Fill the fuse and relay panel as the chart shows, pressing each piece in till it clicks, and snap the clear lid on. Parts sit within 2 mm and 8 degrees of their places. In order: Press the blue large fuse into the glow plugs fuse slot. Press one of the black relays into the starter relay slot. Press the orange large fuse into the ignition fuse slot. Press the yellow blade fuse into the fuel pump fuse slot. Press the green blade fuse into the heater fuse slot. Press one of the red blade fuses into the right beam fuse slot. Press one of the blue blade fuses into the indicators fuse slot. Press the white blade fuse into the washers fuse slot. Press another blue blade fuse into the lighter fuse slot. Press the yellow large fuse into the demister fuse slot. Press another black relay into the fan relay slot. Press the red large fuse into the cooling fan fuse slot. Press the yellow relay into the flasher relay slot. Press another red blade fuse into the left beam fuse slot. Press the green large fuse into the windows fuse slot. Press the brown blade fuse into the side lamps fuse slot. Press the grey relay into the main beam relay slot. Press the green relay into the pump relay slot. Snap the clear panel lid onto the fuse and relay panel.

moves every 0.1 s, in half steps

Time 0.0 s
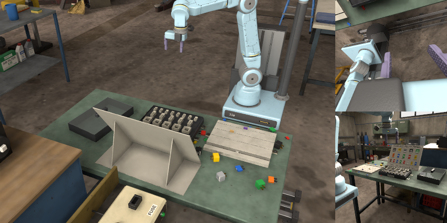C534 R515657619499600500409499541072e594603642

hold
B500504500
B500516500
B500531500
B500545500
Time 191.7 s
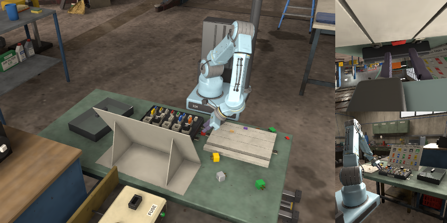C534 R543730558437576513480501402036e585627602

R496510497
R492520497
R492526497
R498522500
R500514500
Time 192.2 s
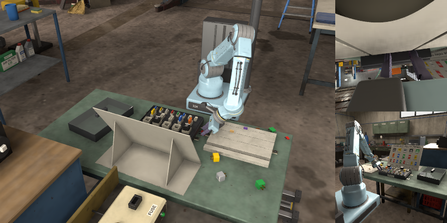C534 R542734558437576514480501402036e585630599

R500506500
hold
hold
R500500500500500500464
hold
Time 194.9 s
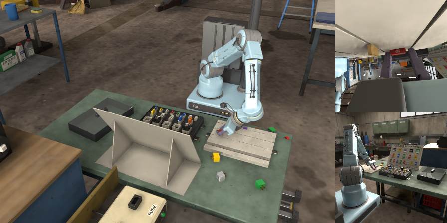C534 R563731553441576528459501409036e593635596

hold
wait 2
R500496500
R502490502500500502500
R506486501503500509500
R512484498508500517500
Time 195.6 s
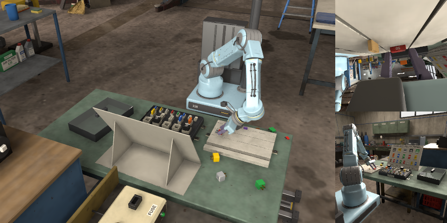C534 R563729553439574528459500409036e594635597

R519482495511500524500
R525482496512498528500e555538494
R519486497511498524500
R510494498506500515500
hold
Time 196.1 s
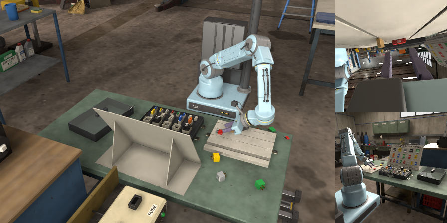C534 R568725552426558533459500409036e604642596

hold
hold
R488510502
R479518503
R481522503
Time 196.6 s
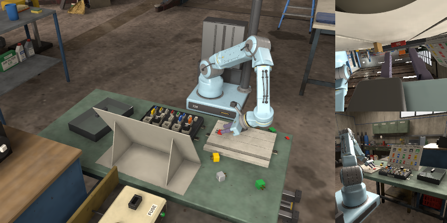C534 R565727552425557534459500409036e603643595

R489522504
R495514503
R498506500
hold
R500500500502500500464
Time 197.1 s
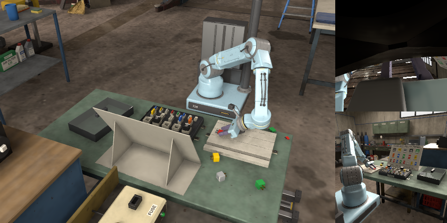C534 R564731553425557534459500409036e603644594

R500500500
hold
hold
hold
hold
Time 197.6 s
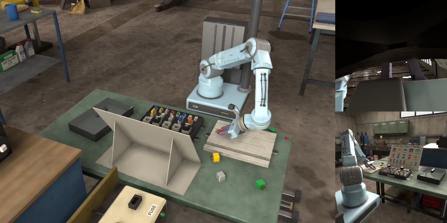C534 R564731553425557534459501409028e603645593

hold
hold
R500488500
R498476502498500498500
R491468505494500489500
R483466508489500478500
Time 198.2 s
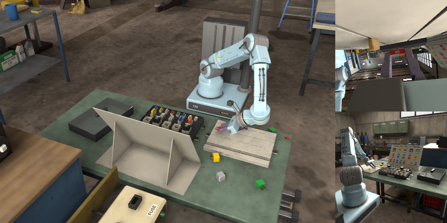C534 R563725553428562532459500409028e601640596

R473460508486500470500
R468458513485502465500
R459456516485502463500
R451458519485500465500
R438458523485500465500
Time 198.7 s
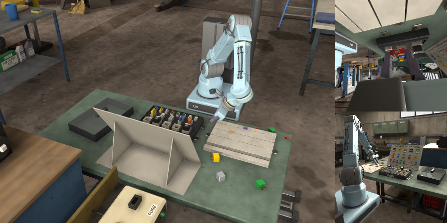C534 R552714557452585522459500409028e582622608

R429460528485502465500
R425466529485502465500
R419470530485500465500
R416478532485500467500
R412486533485502467500
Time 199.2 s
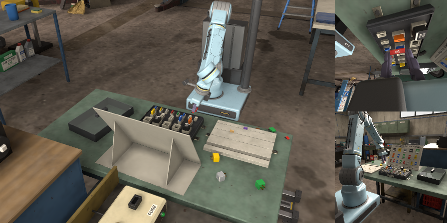C534 R530706566481598509459500409028e562611624

R412494535487502468500
R412500533487500468500
R414508532485500467500
R417514530485500465500
R427518528485500465500e432514496
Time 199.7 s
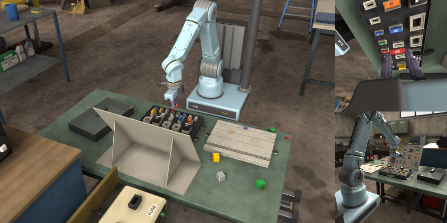C534 R507708575512599496459501409028e544610629

R436522525483502465500e430520494
R446524522483502465500
R453524517485500465500
R464524513485500465500
R470526512485500465500
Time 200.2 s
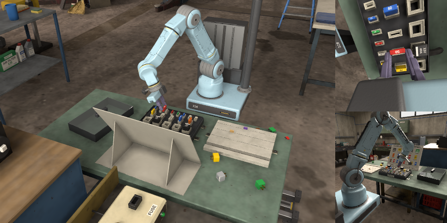C534 R494714580542589482458501409028e524617628

R480520509488500474500
R489510504492500485500
R498502502
hold
hold
R500500500
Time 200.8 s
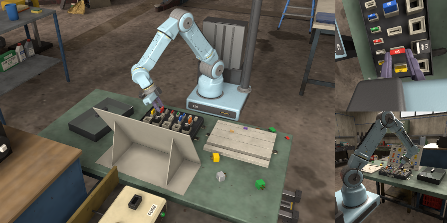C534 R492716581551583478459501409028e516621629

R500502500
R500510500
R500516500498500498500
R500516500
R500512502
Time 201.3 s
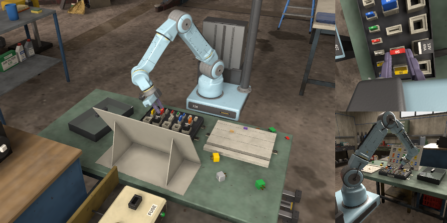C534 R492719581552582477459500409028e514622628

R500514500
R500518500
R502522500e486508502
R502526500e483510504
R504526499e488510498
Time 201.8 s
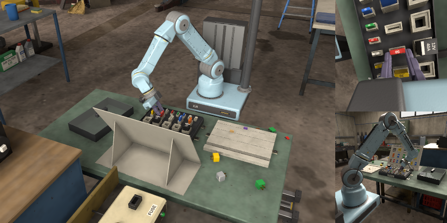C534 R492723581552582476458499409028e512624628

R504524499
R502516498
R502508500
R502506500
hold
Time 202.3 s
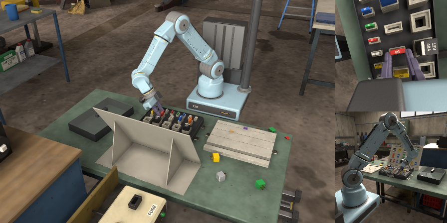C534 R492723581552582476459499409028e511624629

hold
R502506500502500500510
R502506500502500500508
hold
R500502500502500500500
R500498500
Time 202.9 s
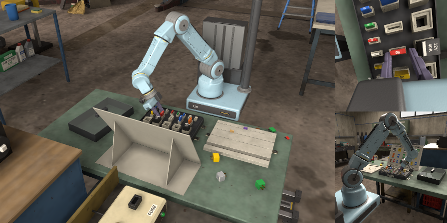C534 R492724581551583477458500409036e511624628

R502494502
R502482502
R500466500
R503460494503498507500
R512468490508494517500
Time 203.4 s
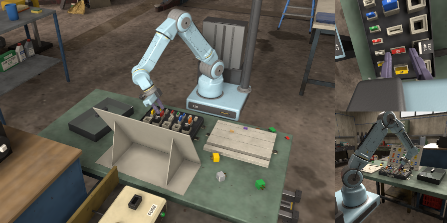C534 R492717581550584478459500409036e515621630

R519478481510490526500
R526482474512488530500
R531484466513488532500
R536486459513488534500
R544488450511488534500
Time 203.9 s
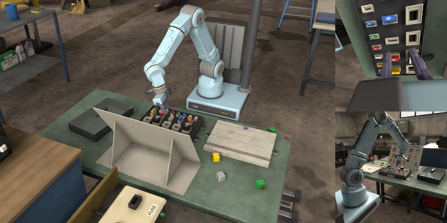C534 R500712573526596492468501405036e530616626

R553490443509488534500
R558492436509488534500
R563494432509488534500
R563496432507488531500
R565498429506488529500
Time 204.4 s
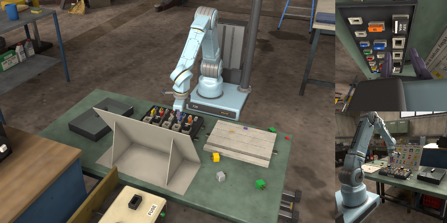C534 R516710555496600501479501402036e547616617

R563504431506490529500e566520451
R565508429504490529500e568526448
R567510429504490529500e568532448
R563514432504490529500
R563518431503490531500
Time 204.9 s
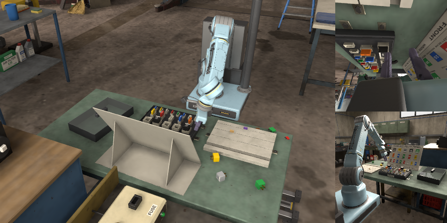C534 R533712537470595504488500401036e564623603

R563522431503488533500
R558526436503488533500
R555528442501488535500
R548530447501488536500
R541530456501486536500
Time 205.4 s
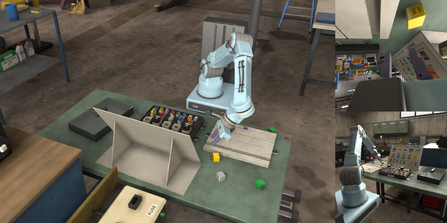C534 R548719520442581502498500400036e584639590

R532530464501486536500
R527530470499488536500
R522528477498490530500
R514520488499492520500
R505508495498496512500
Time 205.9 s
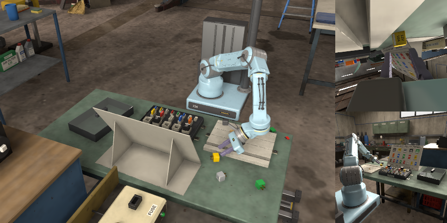C534 R555726512421562494508501400036e599653585

R501502496
hold
hold
R490504499
R482510495
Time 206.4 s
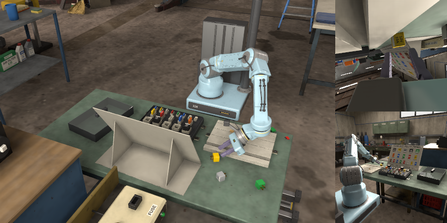C534 R555727512420560494508500400036e599654585

R482518495
R490522497
R494520499
R498516500
R500510500
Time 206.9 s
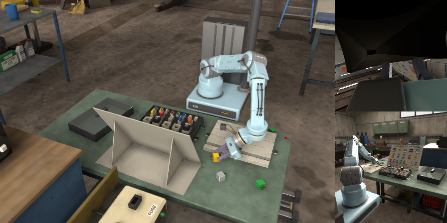C534 R552732511420560494508500400036e598657583

R500506500
hold
hold
R500500500500498500464
hold
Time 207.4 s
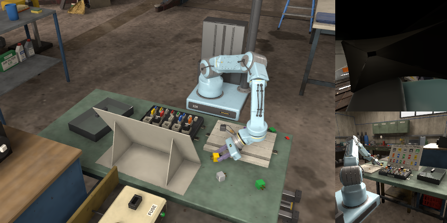C534 R552733511420560493509500400035e598658583

R500498500500500500500
hold
R500500500
hold
hold
hold
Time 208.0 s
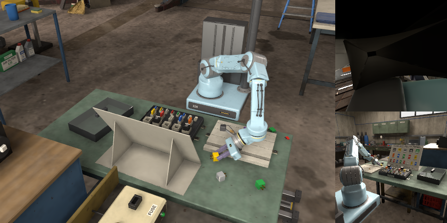C534 R552732511420560493509500400027e598658583

R500488500
R500476500500500498500
R495472505502504488500
R490474511501508478500
R486470514500510470500
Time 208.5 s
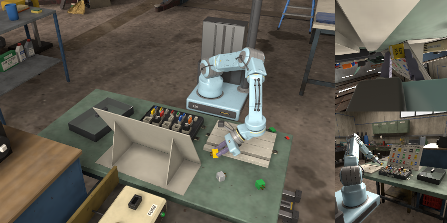C534 R551727512425566496506500400027e594652584

R483468518501512466500
R478468523501512466500
R476468527501512466500
R473468530499512465500
R466470535499512465500
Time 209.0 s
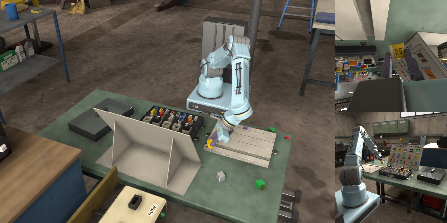C534 R545718519450586503495500400027e577638590

R461472543499512465500
R456472548497512465500
R452472549497512465500
R452474551497512465500
R449476555495512465500e440464548
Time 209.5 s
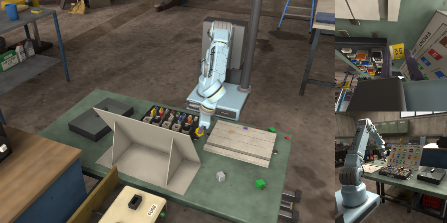C534 R533711531480598504485501401027e559625601

R449478555495512467500
R450480553493512467500
R450484551493512465500
R454488550493512465500
R459496544493512467500
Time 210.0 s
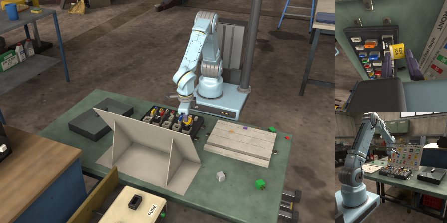C534 R520706546512599498475501403027e543619613

R464506539493512467500
R467514533491512466500
R474522528489512468500
R478528525489512468500
R481532521489512468500
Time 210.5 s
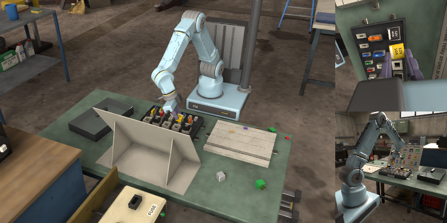C534 R512710555540591486465501406027e528620619

R483532516489510468500
R490524511491508476500
R493514505494506487500
R500504502497502493500
hold
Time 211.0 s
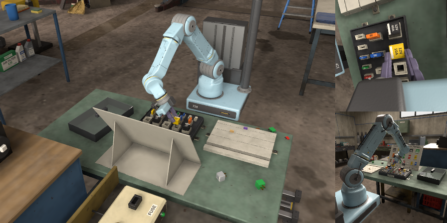C534 R509716557555581477459502409027e519624620

hold
R500510502500500502500
R500518502
R500518500
R500512500
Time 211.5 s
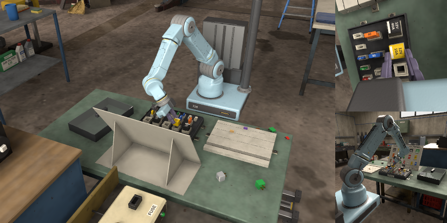C534 R509719557554581477459501409027e518625620

R500512500
R500516500
R500520500500500502500
R502524500
R502526500
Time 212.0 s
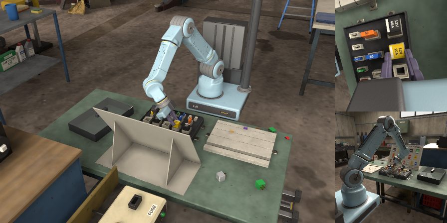C534 R509721557554581476459500409027e517626619

R502524498
R502514500
R500508500
R500506500
hold
hold
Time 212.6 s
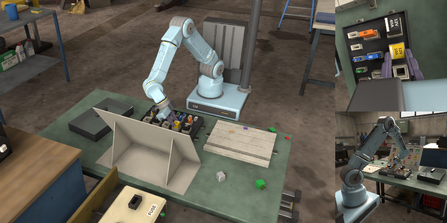C534 R509722557554581476459500409027e516627619

R500506500502500500510
R500506500502500500509
hold
hold
R500500500
R502496500
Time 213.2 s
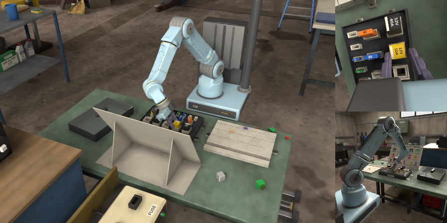C534 R509723557554581477459501409036e516627619

R502484502e514490502
R502468502
R510464501503498507490
R525474506508494517500
R543480508510490526500
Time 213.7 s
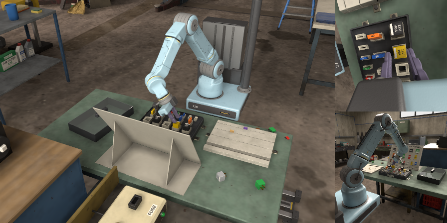C534 R512716558550584480461501408026e523622620

R557484513511488532500
R569488514511486532500
R582490516511486534500
R588494517511488532500
R594498518510490530500
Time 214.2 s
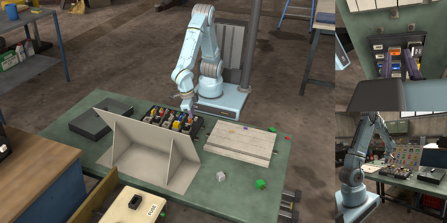C534 R532713562524597494472501404026e544613624

R593502516506490525500
R595502516505490523500
R595502514505492523500
R596504510505492523500
R596506508505492521500
